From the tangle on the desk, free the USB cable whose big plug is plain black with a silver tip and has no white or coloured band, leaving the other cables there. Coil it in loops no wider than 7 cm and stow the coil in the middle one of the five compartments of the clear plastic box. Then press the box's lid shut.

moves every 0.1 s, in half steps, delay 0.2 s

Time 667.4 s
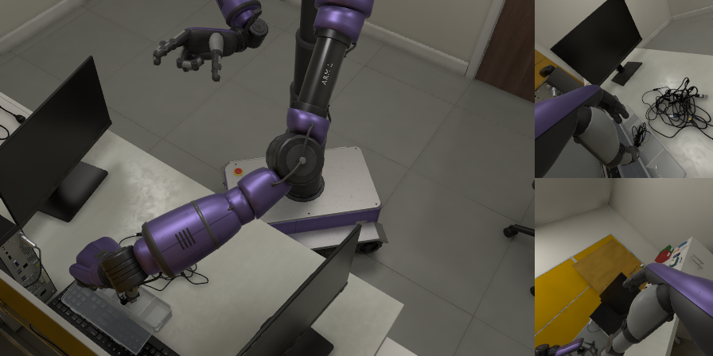C551 R441801615473500404405483526168t526481716i541682719m511684719r483571615l463568605e450758767 L404851442500600500571500429083t526473718i542363719m511363719r483430616l463431604e526747471

hold
hold
hold
hold
hold
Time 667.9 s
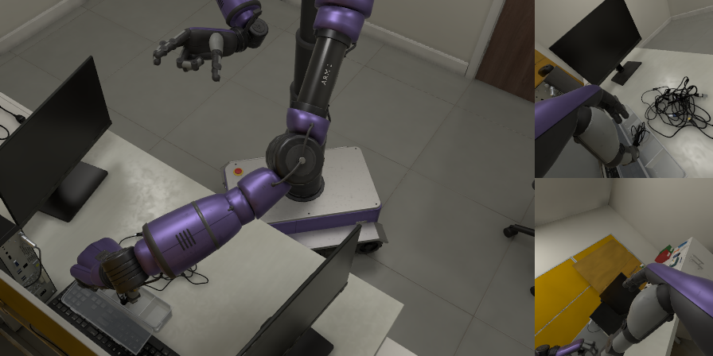C551 R441801615473500404405483526168t526481716i541682719m511684719r483571615l463568605e450758767 L404852442500600500571500429083t526473718i542363719m511363719r483430616l463431604e526747471

L504510503
L504520503
L503526505
L502524503500500500500
L505522504
L504520503
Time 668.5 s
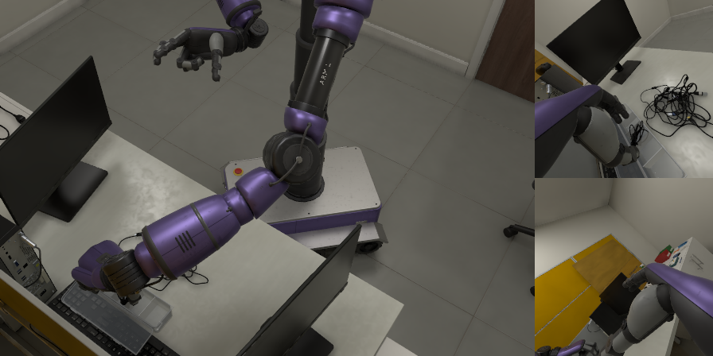C551 R441801615473500404405483526168t526481716i541682719m511684719r483571615l463568605e450758767 L404857443500600501571500429083t526473718i542363719m511363719r483430616l463431604e522748473

L504520503
L505518504
L505510504
hold
hold
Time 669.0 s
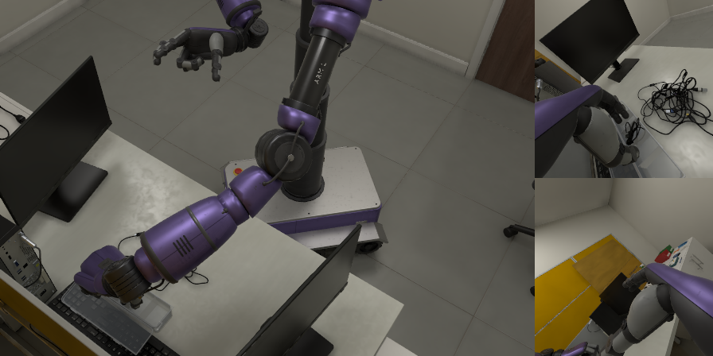C551 R441801615473500404405483526168t526481716i541682719m511684719r483571615l463568605e450758767 L404863443500600501570500429083t526473718i542363719m511363719r483430616l463431604e519749475

hold
Lt500492500i500504500m500504500
Lt500484500i500512500m500512500
L504498503i500512500
Lt500489500i500512500m500512500
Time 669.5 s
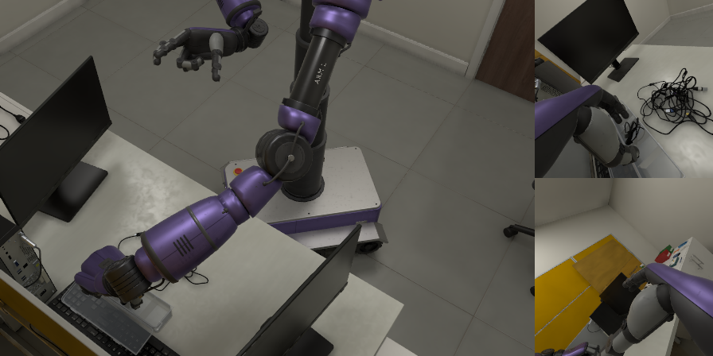C551 R441801615473500404405483526168t526481716i541682719m511684719r483571615l463568605e450758767 L404863443500600500570500429071t526466718i542368719m511368719r483430616l463431604e519749475

Lt500490500i500512500m500512500
Lt500490500i500512500m500512500
Lt500496499i499503500m500502500
Lt502484496i498509498m500506498r500499496l501500497
Lt503475493i498514496m500511496r500500495l501499495
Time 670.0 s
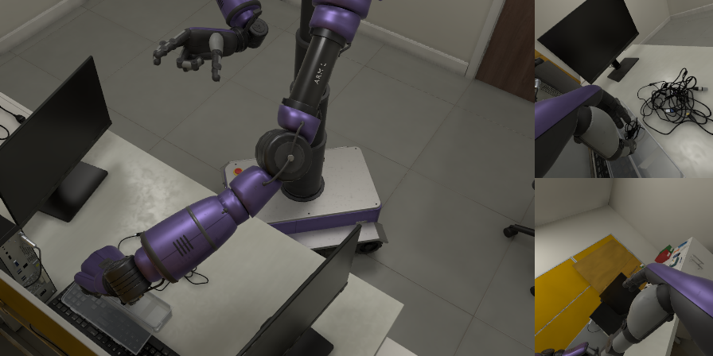C551 R441801615473500404405483526168t526481716i541682719m511684719r483571615l463568605e450758767 L404863443500600500570500429041t526452718i542383720m511386719r483430616l463431604e519749475

Lt503474493i498516496m500513496r500500495
Lr500500495l501499496
Lt502492498i499508498m500502500r500499495l501499496
Lt502498500i499507499m500499501r500499495l501499496
Lt501503502i500504500m500497502r499499495l500499496
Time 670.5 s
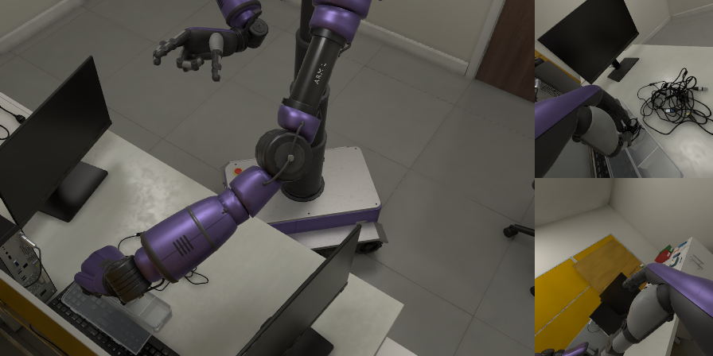C551 R441801615473500404405483526168t526481716i541682719m511684719r483571615l463568605e450758767 L404863443500600500570500429012t526432713i541391718m511397715r483429608l463430597e519749475

Lt501508503i500502500m500495503r499499495l500499496
Lt501508503r499499495l500499496
Li500502500r499498498l500500499
Lr500499502l501501502
Ll501501503
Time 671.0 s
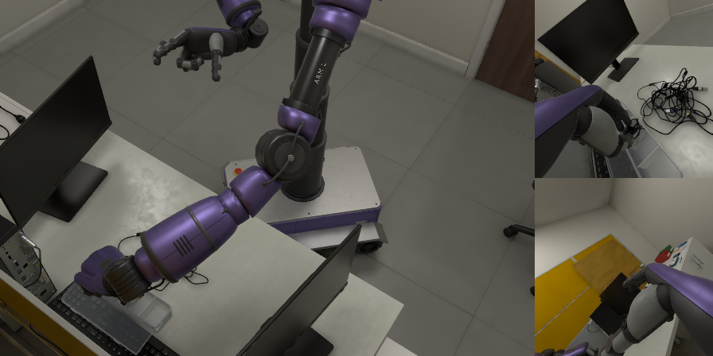C551 R441801615473500404405483526168t526481716i541682719m511684719r483571615l463568605e450758767 L404863443500600500570500429023t526441717i541392719m511392718r483428601l462428591e519749475

Lr500500504l501501503
Lr500500504l501501503
Lt500501500r500501504l501501504
Lr500501504l501501504
Lr500501504l501501503
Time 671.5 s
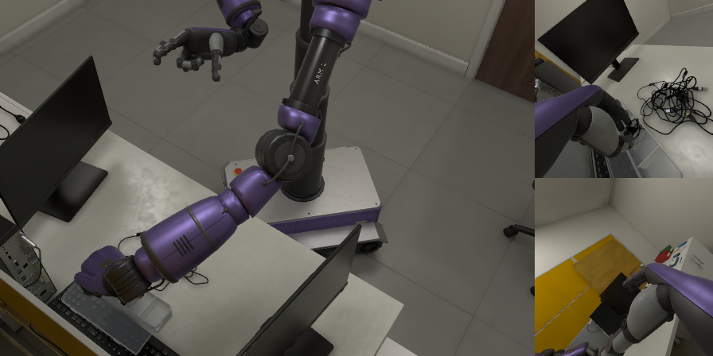C551 R441801615473500404405483526168t526481716i541682719m511684719r483571615l463568605e450758767 L404863443500600500570500429024t526442717i541392719m511392718r483428606l462430596e519749475

Li500500501l501501503
Lr500500503
hold
Li500501499l500500501
L504496500l500500501
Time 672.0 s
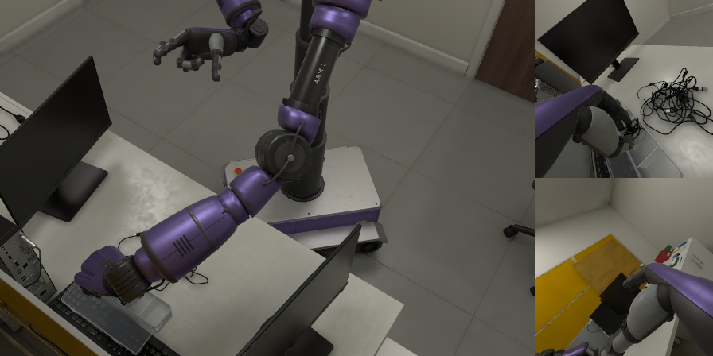C551 R441801615473500404405483526168t526481716i541682719m511684719r483571615l463568605e450758767 L404863443500600500570500429025t526444717i542392720m511392718r483429612l463432601e519749475

L504486500r500501501
L504476500
L503470501
L504470503
L502466499l501500501
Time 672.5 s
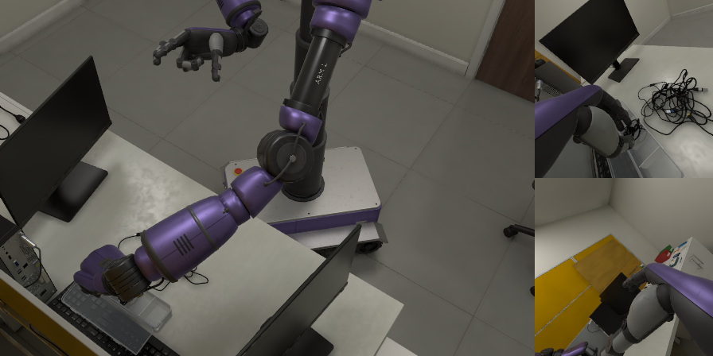C551 R441801615474500404405483526168t526481716i541682719m511684719r483571615l463568605e450758767 L404859443500600500570500429025t526444717i542392719m511392718r483430613l463432602e522749474

L502462495501498502500
L501454490503496501500
L501452490502496499500r499500501
L500454491502496499500
L500464496t500504501i500497500m500497501r500500502l500500501
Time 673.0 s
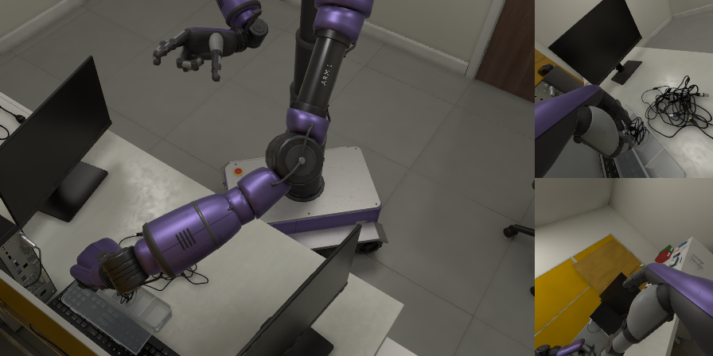C551 R442801615474500404405483526168t526481716i541682719m511684719r483571615l463568605e450758767 L404849442500600500572500430025t526444717i542392719m511392718r483430614l463432603e527747470

L501480497501498502500l500500501
hold
Lt500501500i500499500
hold
hold
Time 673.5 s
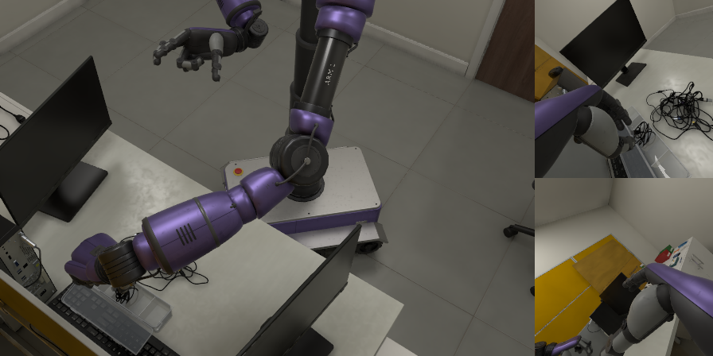C551 R442801615474500404405483526168t526481716i541682719m511684719r483571615l463568605e450758767 L403844441500600500573500431031t526447718i542390719m511389719r483430615l463432604e528746469

Lt500508502i500489503m500505496
Lt499529504i496470505m498525475
Lt500546503i492446502m498532445
Lt501559496i491449497m500526427
Lt501543495i491462494m502508442
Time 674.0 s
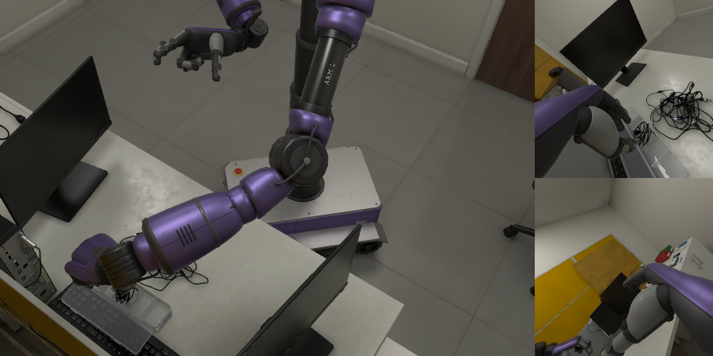C551 R441801615473500404405483526168t526481716i541682719m511684719r483571615l463568605e450758767 L403844441500600500573500431052t525466721i540367724m509408702r483430615l463432604e528746469

Lt500525495i492481495
Lt500508498m501499489
hold
L505498502500498500500t500492501i499503501
L506498503500494500500t500483501i500510501
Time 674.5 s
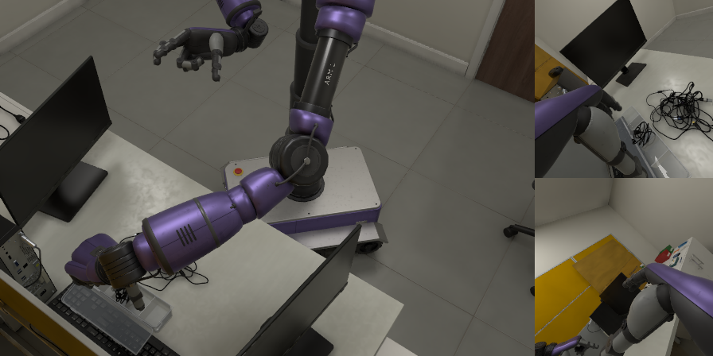C551 R441801615473500404405483526168t526481716i541682719m511684719r483571615l463568605e450758767 L403844441500600500573500431120t526518716i527320718m511423631r483430615l463432604e528746469

L507500505500490500500t500484501i500513501
L507500508500486500500t500488500i500512500
L506500506500486500500t500487500i500511500
L507498505500486500500t500487500i500512500
L507498505501486502500t500487500i500512500
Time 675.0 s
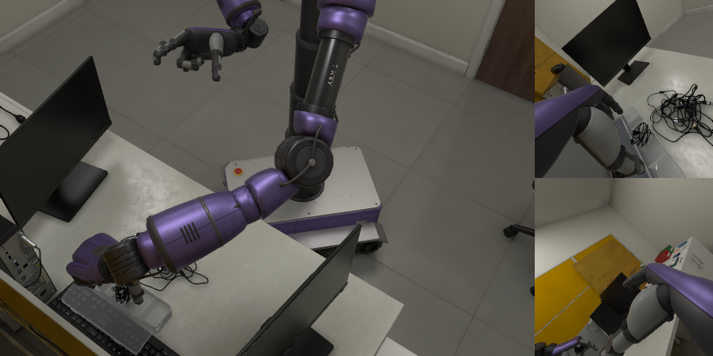C551 R441801615474500404405483526168t526481716i541682719m511684719r483571615l463568605e450758767 L404845442501600500579499439090t526497718i526337720m511424630r483430615l463432604e533748469

L508500507501488502500t500488500i500511500
L507502508499488503500t500490500i500511500
L506502506498488501500t500490500i500512500
L507500505500486500500t500491500i500511500
L507498505501486502500t500491500i500512500
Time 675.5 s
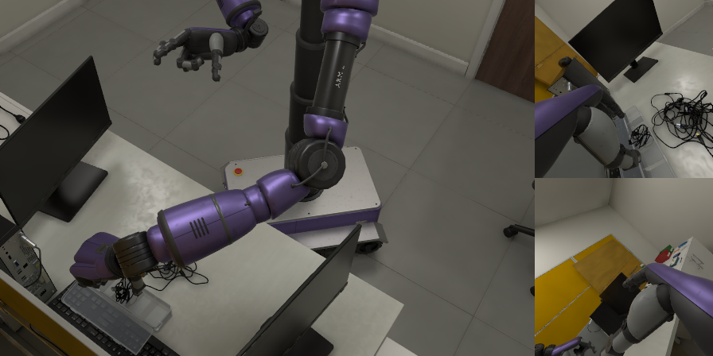C551 R441801615474500404405483526168t526481716i541682719m511684719r483571615l463568605e450758767 L405845443500600500586499449061t527478718i527357720m511424630r483430615l463432604e541750469

L507500508501488502500t500491500i500512500e488504507
L507502508500488500500t500491500i500512500
L506500506500488500500t500491500i500512500
L508500507501488502500t500491500i500513500
L508500507501488502500t500490500i500513500
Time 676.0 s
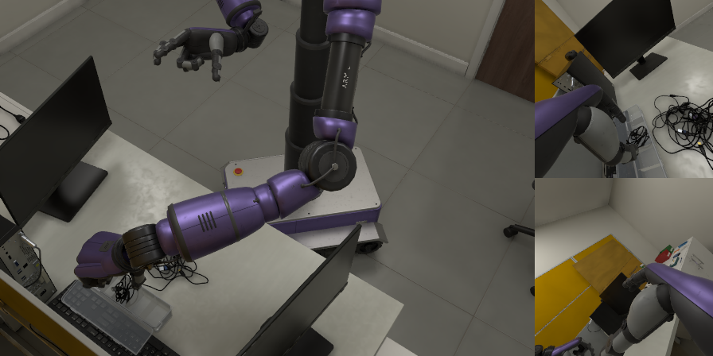C551 R441801615473500404405483526168t526481716i541682719m511684719r483571615l463568605e450758767 L405845445501600500592499460040t526465718i527373720m511424630r483430615l463432604e547751468

L508500507501486502500t500489500i500506500
L506500506500486500500t500498500
L506500506498488501500t500493499i500509498m500500498r500500498l501500498
L507500505498488501500t500497500i499503500m499500500r500500501l501500500
L507500505500488500500t500495499i500504499m500500499r499500500
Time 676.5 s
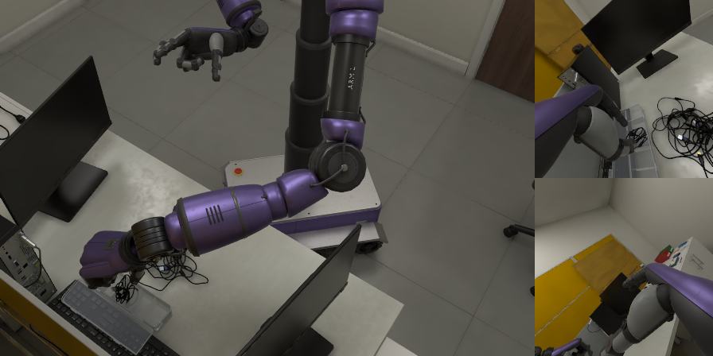C551 R441801615473500404405483526168t526481716i541682719m511684719r483571615l463568605e450758767 L406846446500600500596500472022t526453718i527386720m511424630r483430615l463432604e553753469

L508500507500488500500t501490498i502509498m499500496r500499496l500499497
L505500509500486500500t499499500i500498500m499500501r500500501l500500501
L505500509500486500500
L507500508500488500500i499493501r500500503
L507500505501488502500t500502501m499500501
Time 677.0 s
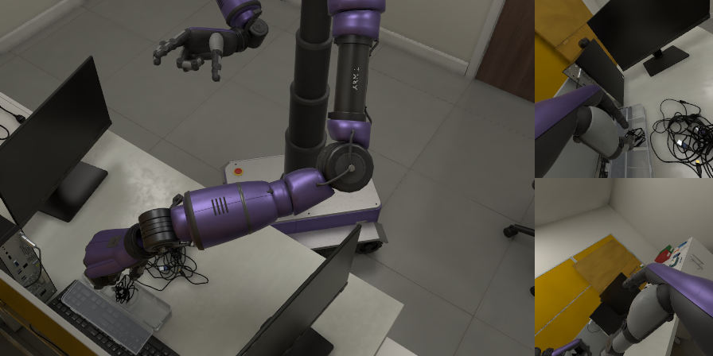C551 R441801615473500404405483526168t526481716i541682719m511684719r483571615l463568605e450758767 L407846448500600500599500484010t527445717i528393719m510424628r483430614l463431603e557754470

L506500506500488500500i500499500
L507502505500488500500i501499500m499500500
L505500509498488501500m498500500
L507500508498486501500
L507502508499486498500i501498501m498500499
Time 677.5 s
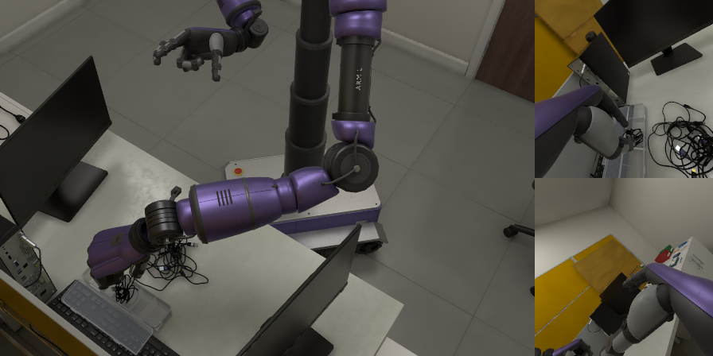C551 R441801615473500404405483526168t526481716i541682719m511684719r483571615l463568605e450758767 L408847450500600501600500498016t526449718i529390719m509423631r483430616l463432605e561757472

L507502505499488498500i501498501
L506500506500488500500
L507500508500488500500i500499500m498501500
L507500508500488500500i500499500
L507500508500488500500i501499500
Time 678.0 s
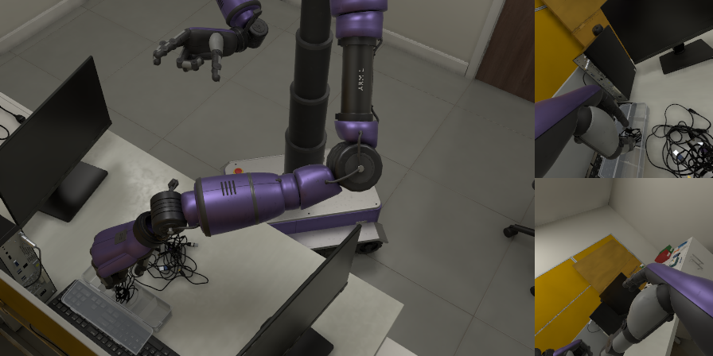C551 R441801615473500404405483526168t526481716i541682719m511684719r483571615l463568605e450758767 L409847451500600501600500510016t526449718i531389720m507423630r483430616l463432605e563760476

L504500507499488498500m498500499
L506502506499488498500i501499500
L506500506500488500500m498500499
L506498506498488501500i501498500m498501500
L505500504m498501500
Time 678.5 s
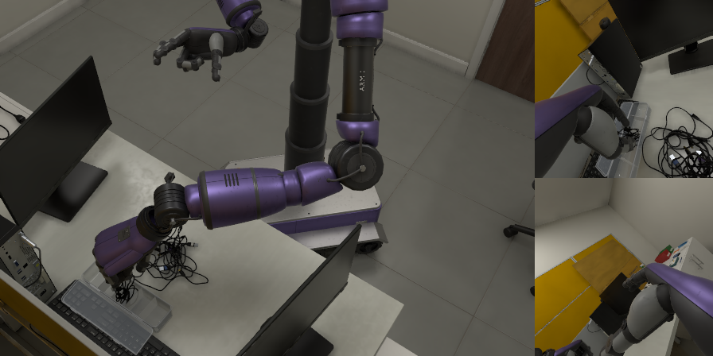C551 R441801615473500404405483526168t526481716i541682719m511684719r483571615l463568605e450758767 L410848453500600501598500522016t526449718i534390719m505423630r483430616l463432605e565764480

hold
hold
hold
hold
hold
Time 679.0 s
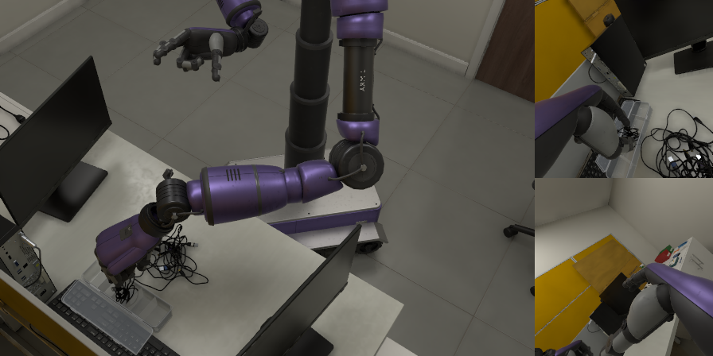C551 R441801615473500404405483526168t526481716i541682719m511684719r483571615l463568605e450758767 L410848453500600500597500526016t526449718i535389719m504424631r483430616l463432605e565765482

hold
hold
hold
L504506500t500494500i500502500
L504516500i500505500
L503522501t500496499i499497499m499500499r500500499l500500499
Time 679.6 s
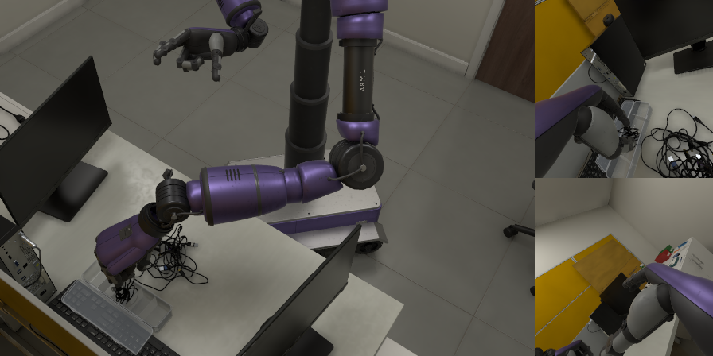C551 R441801615473500404405483526168t526481716i541682719m511684719r483571615l463568605e450758767 L410848453500600500597500526014t526447718i535390719m504424631r483430616l463432605e565765482

L503520501t501489497i500506498m499500496r500500496l501499497
L504518500t500499500i499498500m499500500r499500500l501500500
L504518500i500502501r500500501
L504520500t500499500i499496500m499500501r500500501l500500501
L503518498t501486496i501509497m500500495r500499495l500499496
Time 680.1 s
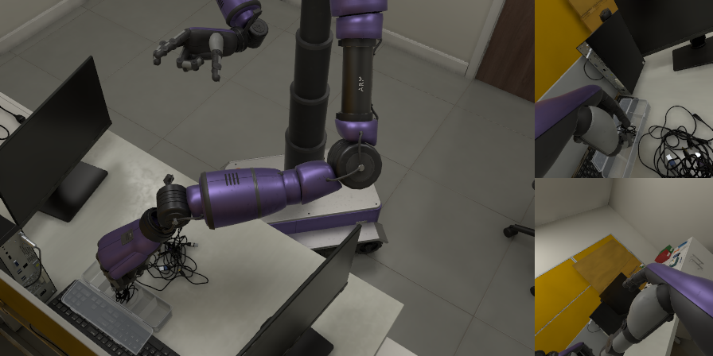C551 R441801615473500404405483526168t526481716i541682719m511684719r483571615l463568605e450758767 L410854453500600500597500525006t526440717i536392719m503424629r482430615l463432604e564766483

L504510500t502475492i500518493m501501494r500500495l501499495
Lt502479493i499518494m503501494r500500495l501499496
Li498510496m503501494r500499495l501499496
Lt501493497i497507497m503500494r500499495l501499496
Lt499519506i493485505m502499508r500500507l500502506
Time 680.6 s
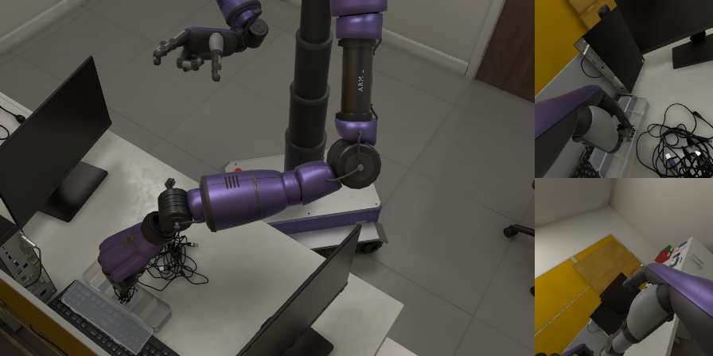C551 R441801615473500404405483526168t526481716i541682719m511684719r483571615l463568605e450758767 L411857453500600500597500526000t527423712i535403715m506425621r483429608l463430598e564767484

Li494486505r500501509
Lt500517505i496489504m501499509
Li498501501m501499503
Lm501499501
Li499504500
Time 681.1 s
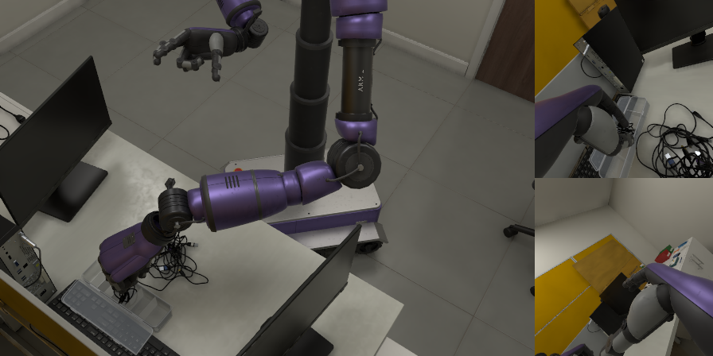C551 R441801615473500404405483526168t526481716i541682719m511684719r483571615l463568605e450758767 L411857453500600500597500526008t526441718i529390720m509425629r483430616l463432604e564767484

Li499503500
Li498502500
Lm501500500
Li499500500
hold
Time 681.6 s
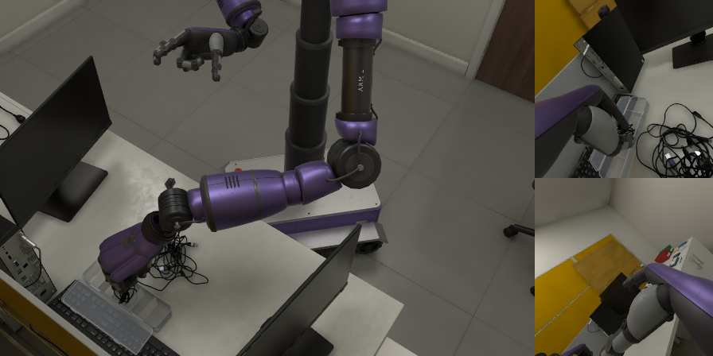C551 R441801615473500404405483526168t526481716i541682719m511684719r483571615l463568605e450758767 L411857453500600500597500526006t526442718i528395720m510424630r483430616l463432604e564767484

Li500499500
hold
hold
hold
hold
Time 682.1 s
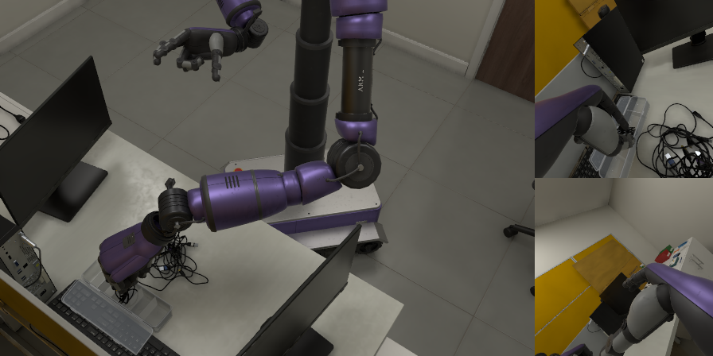C551 R441801615473500404405483526168t526481716i541682719m511684719r483571615l463568605e450758767 L411857453500600500597500526006t526442718i528395720m511424630r483430616l463432604e564767484

hold
L500500500t500495500i500505500
L500504500
Lt500495500i501506500
Lt500495500i501506500
Lt500495500i501506500
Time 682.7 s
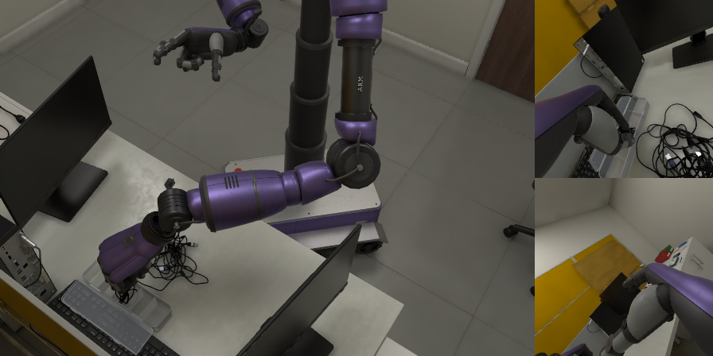C551 R441801615473500404405483526168t526481716i541682719m511684719r483571615l463568605e450758767 L410858453500600500597500526000t527438718i528399720m511424630r483430616l463432604e564767484

L503498501t500495500i501506500
Lt499495500i500506500
Lt499495500i500506500
Lt500494500i501506499
Lt500493499
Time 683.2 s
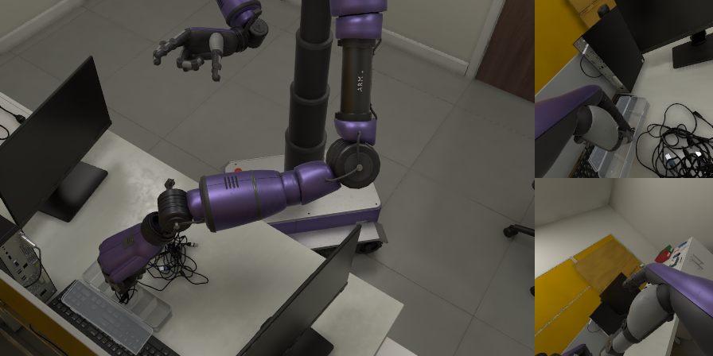C551 R441801615473500404405483526168t526481716i541682719m511684719r483571615l463568605e450758767 L410858453500600500597500526000t526431718i529407721m511424630r483430616l463432604e564767484

Lt500496499
Lt501487495i502514495m500500497r500499497l501499498
Lt502478491i504524491m500501494r500500495l501499495
Lt503470489i505531488r500500495
Lm500500494r500500495l501499496
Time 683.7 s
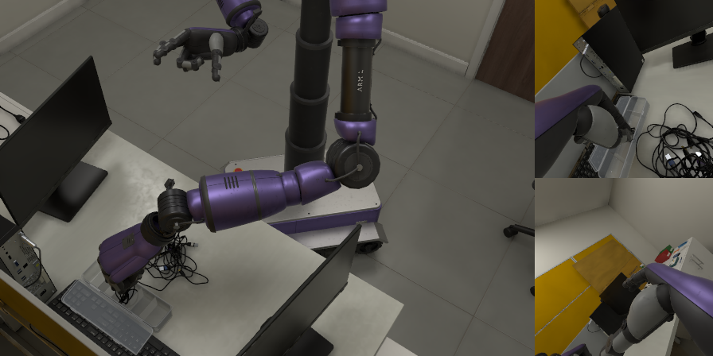C551 R441801615473500404405483526168t526481716i541682719m511684719r483571615l463568605e450758767 L410857453500600500597500526000t527430718i529408720m511424627r483429613l463431602e564767484

Lt502470489m501500494r500500495l501499496
Lm501500495r499499495l501499496
Lm500500495r499499495l501499496
L502498499500498500500m500500495r499499495l500499496
L502498495500490500500m500500495r500499495l500499496
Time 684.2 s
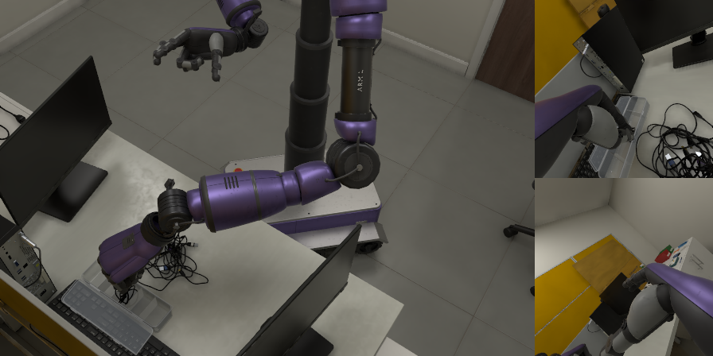C551 R441801615473500404405483526168t526481716i541682719m511684719r483571615l463568605e450758767 L410858453500600500597500526000t529430719i532410720m512424619r483429606l463430596e564767484

L500500491500480500500m500499495r500499496l500499496
L498500488500472500500r500498497l500499497
L496500484500466500500m500498497r499498498l500498498
L495500482497466499500m500498498r499498498
L494502485496466497500r499497498
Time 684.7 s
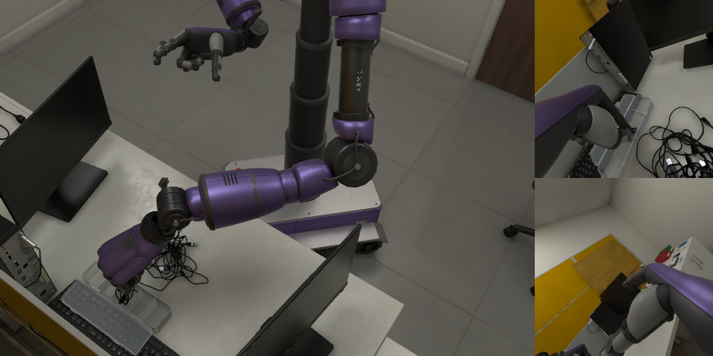C551 R441801615473500404405483526168t526481716i541682719m511684719r483571615l463568605e450758767 L409858450499600502590500545000t529430719i532410720m511423611r483427599l462427590e561772492

L496506489496470497500
L497510490496474497500
L499512489496476497500
L499512489497476499500
L499512494497482499500
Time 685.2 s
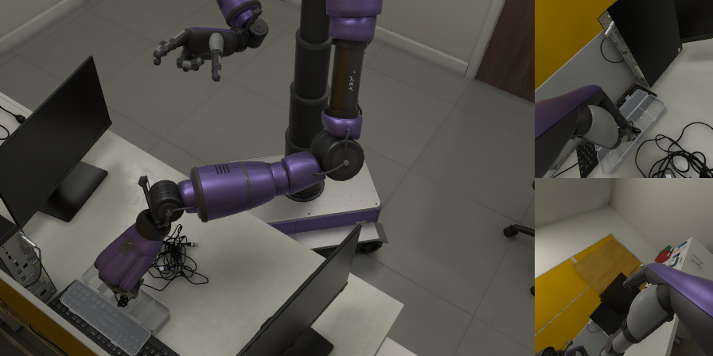C551 R441801615473500404405483526168t526481716i541682719m511684719r483571615l463568605e450758767 L408860446500600502574499567000t529430719i532410720m511421610r482425598l461426589e554779503

L499514498496488500500
L499512498496492500500
L501514497497496499500
L501512497499498498500
L502512499499498498500
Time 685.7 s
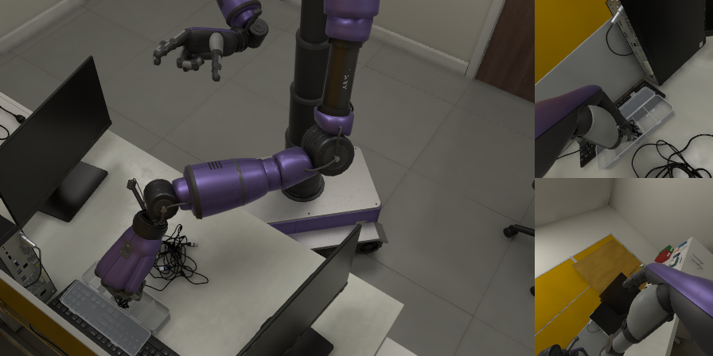C551 R442801615473500404405483526168t526481716i541682719m511684719r483571615l463568605e450758767 L407863445500600501566500575000t529430719i532410720m511421610r482425598l461426589e550781508

L502512499498496501500
L502514499
hold
L503504501
hold
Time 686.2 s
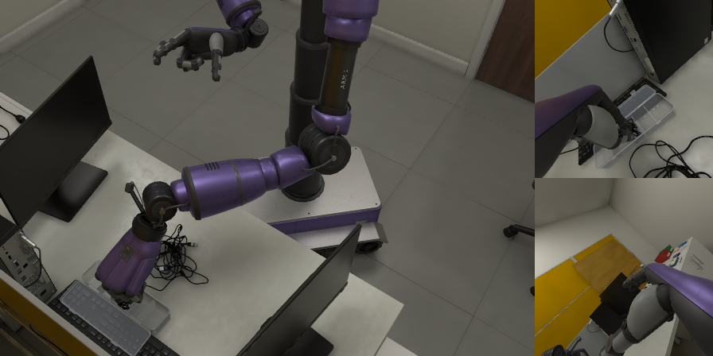C551 R442801615473500404405483526168t526481716i541682719m511684719r483571615l463568605e450758767 L407866444500600500565500576000t529430719i532410720m511421610r482425598l461426589e549781509

hold
hold
hold
hold
hold
